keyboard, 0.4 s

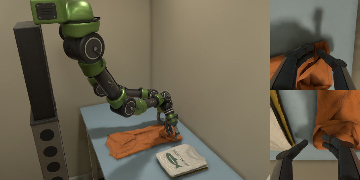R 208 835 1230, 13 99 5, -44 1 90, 37, tips 0 -27 145, 12 26 146, -12 27 146. L 177 869 1435, 7 100 0, 100 -7 1, 6, tips 0 12 145, 12 -11 146, -12 -11 146. Base. Camera 1693, -1 39 92, 100 3 0

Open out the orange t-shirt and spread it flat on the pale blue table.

R> d3 f22 s2 L> f2
